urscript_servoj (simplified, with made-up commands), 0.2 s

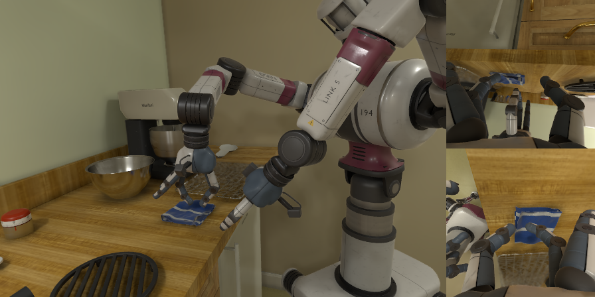R joints 114 8 62 71 -69 -79 96, 611 -59 70, 3 -14 -99, 76 -64 11, 17, tips 0 -18 145, 23 99 132, 0 16 147, -23 102 129. L joints 138 11 22 115 -67 12 -72, 549 31 51, 35 -57 -74, 82 57 -5, 69, tips 0 44 145, 23 -103 129, 0 -43 147, -23 -103 129. Torso joints 209. Camera 816 556 347, -41 -88 -22, -90 43 -5
right: servoj([1.9973, 0.1381, 1.0746, 1.2403, -1.1969, -1.3809, 1.6745])
right: rq_move(221)
right: set_thumb([0.000, -0.018, 0.145])
right: set_index([0.023, 0.099, 0.132])
right: set_middle([0.000, 0.016, 0.147])
right: set_ring([-0.023, 0.102, 0.129])
left: servoj([2.4089, 0.1833, 0.3786, 2.0138, -1.1775, 0.2071, -1.2515])
left: rq_move(115)
left: set_thumb([0.000, 0.044, 0.145])
left: set_index([0.023, -0.103, 0.129])
left: set_middle([0.000, -0.043, 0.147])
left: set_ring([-0.023, -0.103, 0.129])
set_torso([0.209])

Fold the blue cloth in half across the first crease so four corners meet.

right: servoj([2.0022, 0.1373, 1.0751, 1.2379, -1.1915, -1.3856, 1.6712])
right: rq_move(222)
right: set_index([0.023, 0.104, 0.128])
right: set_middle([0.000, 0.017, 0.146])
right: set_ring([-0.023, 0.103, 0.129])
left: rq_move(113)
